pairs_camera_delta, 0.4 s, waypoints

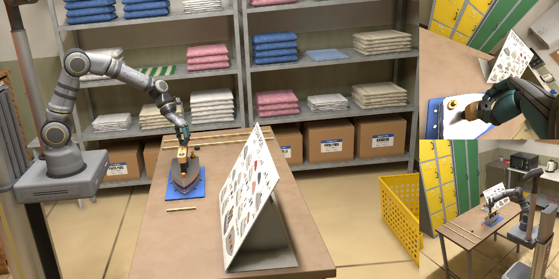R -103 4 1598, 9 92 38, 63 24 -74, 19, tips 13 23 105, 20 54 105, 5 55 105. Base. Camera 728, -9 -93 -36

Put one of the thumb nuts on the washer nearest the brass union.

position x=+0 y=-1 z=+0 rotation rx=+4.2 ry=+53.6 rz=+21.7 grip=-15 thumb thumb_x=+1 thumb_y=+14 thumb_z=-4 index index_x=-1 index_y=-6 index_z=-2 middle middle_x=+0 middle_y=-8 middle_z=-3 | base forward=+0 left=+0 turn_left=+0.0
